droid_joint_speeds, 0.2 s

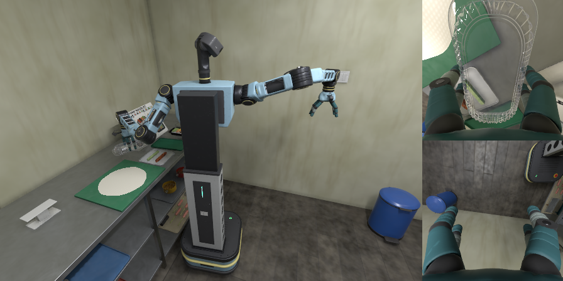R joints 47 124 -62 85 -66 83 55, 214 -671 1134, 0 0 -100, 0 100 0, 112, tips 19 -66 131, 19 66 131, -19 66 131, -19 -66 131. L joints -45 13 73 113 -132 102 -1, 58 578 919, 0 1 -100, 63 78 0, 99, tips 19 57 133, 19 -58 133, -19 -58 133, -19 57 133. Torso joints 792. Base. Camera -1056 -294 1576, 87 22 -45, 22 -97 -5

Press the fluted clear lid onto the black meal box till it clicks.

[0.00, 0.00, 0.01, 0.00, 0.00, 0.01, 0.00, 0.00, 0.000, 0.000, 0.000, 0.000, 0.000, 0.000, 0.000, 0.000, 0.000, 0.000, 0.000, 0.000, 0.03, 0.31, -0.60, 0.29, -0.02, -0.01, 0.36, 0.25, 0.000, 0.000, 0.000, 0.000, 0.000, 0.000, 0.000, 0.000, 0.000, 0.000, 0.000, 0.000, -0.005, 0.000, 0.000, 0.00]
